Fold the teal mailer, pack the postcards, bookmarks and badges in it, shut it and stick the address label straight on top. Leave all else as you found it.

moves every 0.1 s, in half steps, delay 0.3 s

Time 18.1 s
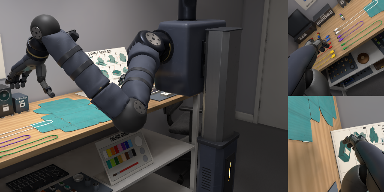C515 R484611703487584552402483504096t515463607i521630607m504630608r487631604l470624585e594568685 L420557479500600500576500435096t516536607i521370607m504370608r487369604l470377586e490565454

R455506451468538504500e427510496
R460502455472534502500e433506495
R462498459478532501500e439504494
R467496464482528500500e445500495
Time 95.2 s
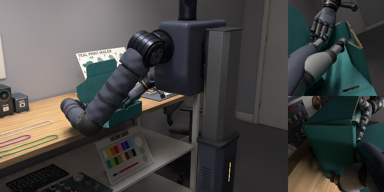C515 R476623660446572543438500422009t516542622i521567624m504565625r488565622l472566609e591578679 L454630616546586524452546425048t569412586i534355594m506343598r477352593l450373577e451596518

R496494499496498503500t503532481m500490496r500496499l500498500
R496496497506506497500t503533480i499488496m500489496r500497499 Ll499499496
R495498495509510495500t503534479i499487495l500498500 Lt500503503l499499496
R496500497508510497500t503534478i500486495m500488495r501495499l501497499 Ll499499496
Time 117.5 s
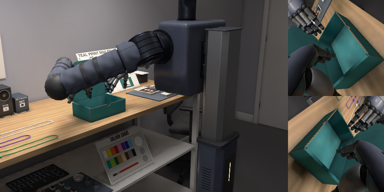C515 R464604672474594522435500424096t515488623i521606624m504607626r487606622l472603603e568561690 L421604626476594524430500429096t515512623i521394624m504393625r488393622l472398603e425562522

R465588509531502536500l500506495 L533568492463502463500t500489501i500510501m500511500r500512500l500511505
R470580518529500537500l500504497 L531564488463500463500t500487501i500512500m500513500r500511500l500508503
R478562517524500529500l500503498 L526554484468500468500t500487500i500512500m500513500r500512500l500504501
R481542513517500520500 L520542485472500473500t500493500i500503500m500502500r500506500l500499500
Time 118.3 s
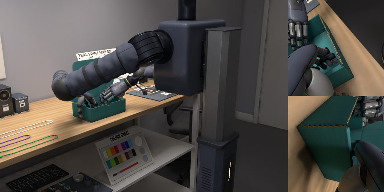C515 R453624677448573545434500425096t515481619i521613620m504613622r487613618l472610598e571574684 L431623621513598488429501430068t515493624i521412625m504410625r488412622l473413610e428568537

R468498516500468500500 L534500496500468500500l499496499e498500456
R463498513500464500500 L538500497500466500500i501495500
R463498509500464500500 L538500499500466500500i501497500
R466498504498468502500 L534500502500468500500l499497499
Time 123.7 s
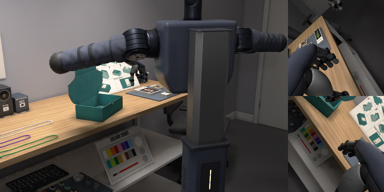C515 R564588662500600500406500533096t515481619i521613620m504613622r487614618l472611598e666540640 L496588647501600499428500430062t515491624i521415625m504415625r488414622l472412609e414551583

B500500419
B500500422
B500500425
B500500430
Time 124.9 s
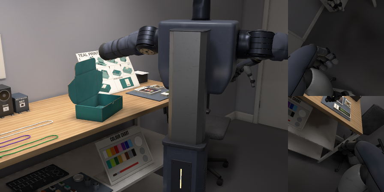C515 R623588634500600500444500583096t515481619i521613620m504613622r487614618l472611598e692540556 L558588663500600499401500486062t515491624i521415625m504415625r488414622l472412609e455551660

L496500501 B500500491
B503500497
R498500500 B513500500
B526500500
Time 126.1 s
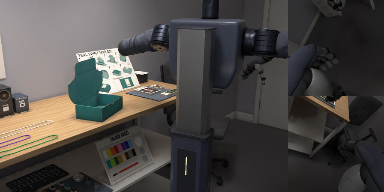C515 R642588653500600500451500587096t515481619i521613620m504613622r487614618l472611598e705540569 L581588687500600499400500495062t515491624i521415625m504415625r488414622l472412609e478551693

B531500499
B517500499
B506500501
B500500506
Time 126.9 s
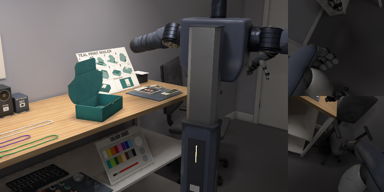C515 R656588676500600500452500588096t515481619i521613620m504613622r487614618l472611598e718540593 L594588711500600499400500495062t515491624i521415625m504415625r488414622l472412609e491551716

R498500500500498500500 B500500537
R498498500 L498498498 B500500543
B500500548
L498500500 B500500553
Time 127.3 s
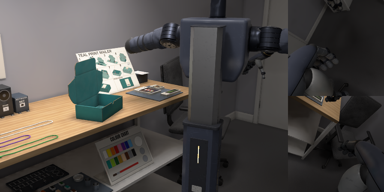C515 R650588682500600500445500584096t515481619i521613620m504613622r487614618l472611598e718540603 L587588712500600499401500488062t515491624i521415625m504415625r488414622l472412609e483551710

B500500558
R498500500 B500500563
B500500567
B500500571
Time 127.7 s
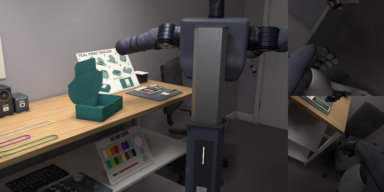C515 R639588691500600500434500575096t515481619i521613620m504613622r487614618l472611598e718540622 L572588712500600499403500474062t515491624i521415625m504415625r488414622l472412609e470551696

L498500500 B500500575
L498500500500498500500 B500500578
B500500580
L500500498 B500500582
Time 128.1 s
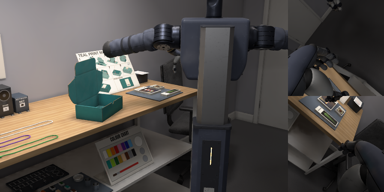C515 R622588702500600500420500561096t515481619i521613620m504613622r487614618l472611598e712540650 L552588708500600499410500456062t515491624i521415625m504415625r488414622l472412609e455551673

B500500585
B500500587
B500500588
B500500588
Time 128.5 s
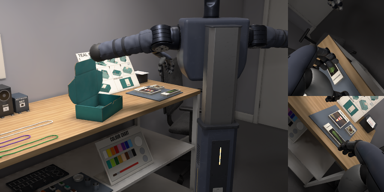C515 R602588709500600500410500543096t515481619i521613620m504613622r487614618l472611598e699540680 L532588701500600499422500438062t515491624i521415625m504415625r488414622l472412609e443551642

B500500588
B500500587
B500500586
B500500585
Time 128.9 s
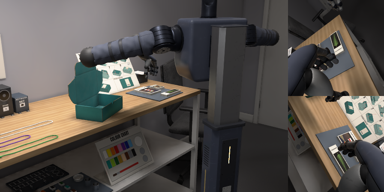C515 R572588711500600500401500515096t515481619i521613620m504613622r487614618l472611598e676540709 L507588684501600499443500418062t515491624i521415625m504415625r488414622l472412609e439551607

B500500584
B500500581
B500500578
B500500575
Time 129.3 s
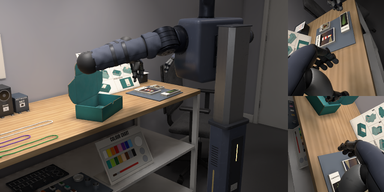C515 R546588707500600500401500490096t515481619i521613620m504613622r487614618l472611598e648540730 L490588664501600499465500406062t515491624i521415625m504415625r488414622l472412609e444551572

B500500571
B500500567
B500500563
B500500559
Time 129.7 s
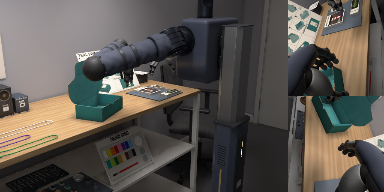C515 R527588698500600500405500470096t515481619i521613620m504613622r487614618l472611598e617540743 L481588645501600500485500401062t515491624i521415625m504415625r488414622l472412609e456551542

B500500553
B500500548
L500500502 B500500543
R502500502 B500500537
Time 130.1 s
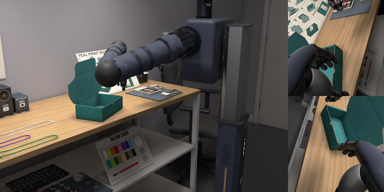C515 R509588685500600500413500450096t515481619i521613620m504613622r487614618l472611598e591540748 L475588623501600500507500400062t515491624i521415625m504415625r488414622l472412609e471551520

B500500531
B500500525
L500498502500502500500 B500500519
B500500512
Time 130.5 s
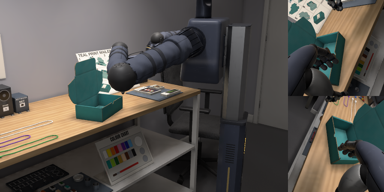C515 R499588675500600500421500439096t515481619i521613620m504613622r487614618l472611598e573540749 L474588610501600500520500402062t515491624i521415625m504415625r488414622l472412609e483551507

R500500502 L500500502 B500500506
hold
hold
R510508549500498500500m500501500 L454506504500502500500
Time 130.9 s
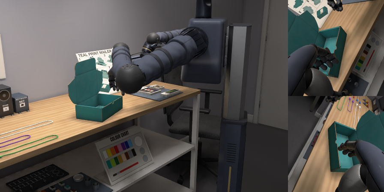C515 R496588671500600500424500435096t515481619i521613620m504613622r487614618l472611598e565540748 L474588603501600500525500403062t515491624i521415625m504415625r488414622l472412609e489551502

R519516598500494500500 L406512508500504500500
R524518624500494500500 L386514511500504502500
R524518624500494500500 L387514513500506502500
R522518622500494500500 L386514511
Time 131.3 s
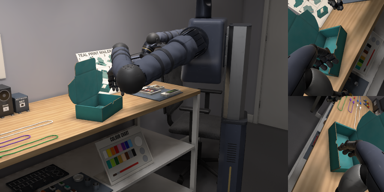C515 R496589674500600500425500434096t515481619i521613620m504613622r487614618l472611598e568539749 L471589603501600500525500403062t515491624i521415625m504415625r488414622l472412609e489551502

R522518620500494500500 L386514509500504502500
R522518618500494500500 L386514509500504502500
R524518620500494500500 L394512508500504502500
R524520622500494498500 L434508507
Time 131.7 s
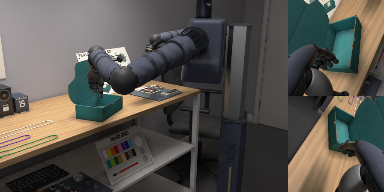C515 R501593700500600500428500430096t515481619i521613620m504613622r487614618l472611598e589535749 L447592606501600500521500402062t515491624i521415625m504415625r488414622l472412609e482555511

R524520622502494500500 L478504503498502502500
R524518618502492500500
R523514610
R513510569500496500500
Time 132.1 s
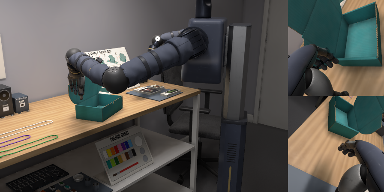C515 R506597726500600499431499428096t515481619i521613620m504613622r487614618l472611598e598532747 L426594608501600500518500402062t515491624i521415625m504415625r488414622l472412609e476557522

R505506526
L500500498
hold
R500498498
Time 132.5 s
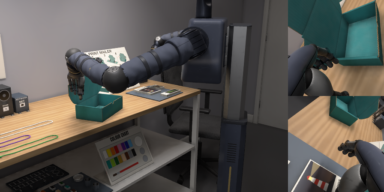C515 R511600746500600499433499425096t515481619i521613620m504613622r487614618l472611598e597532747 L426594608500600500517500402062t515491624i521415625m504415625r488414622l472412609e475556522

hold
R496500501 L498500500
hold
L498500500
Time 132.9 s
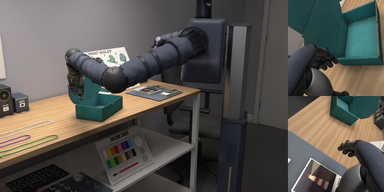C515 R511600747500600499434499425096t515481619i521613620m504613622r487614618l472611598e597532747 L426594608500600500517500402062t515491624i521415625m504415625r488414622l472412609e475556522

hold
R500498500
hold
R489512508
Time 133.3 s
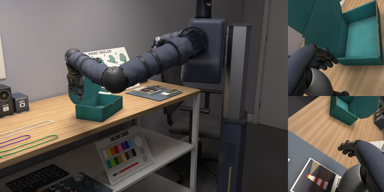C515 R510600747500600500434500425096t515481619i521613620m504613622r487614618l472611598e597532747 L426594608500600500517500402062t515491624i521415625m504415625r488414622l472412609e475556522

R473536522
R460554534
R454560536e435526509
R463564529e442524504
R480568517
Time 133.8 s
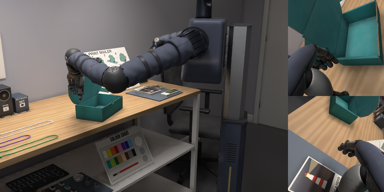C515 R508603749500600499434499425096t515481619i521613620m504613622r487614618l472611598e593534748 L426594608500600500517500402062t515491624i521415625m504415625r488414622l472412609e475556522

R497570504502500500500
R502558500
R502544500
R500532500
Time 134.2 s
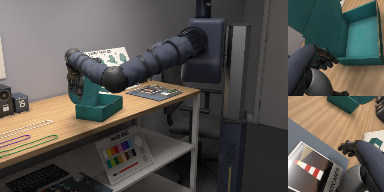C515 R500617755500600499434499425096t515481619i521613620m504613622r487614618l472611598e581540749 L426594608500600500517500402062t515491624i521415625m504415625r488414622l472412609e475556522

R500520500
hold
hold
hold
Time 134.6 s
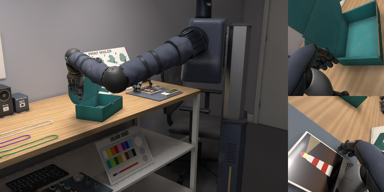C515 R501627756500600500434500425096t515481619i521613620m504613622r487614618l472611598e578544749 L426594608500600500517500402062t515491624i521415625m504415625r488414622l472412609e475556522

Rt500507504i500492504m500491503r500491504l500491506
Rt500511505i500488505m500487503r500488504
Rt500511504i500488504m500488503r500489503
Rt500501500i500502500m500501500r500498501l500499501
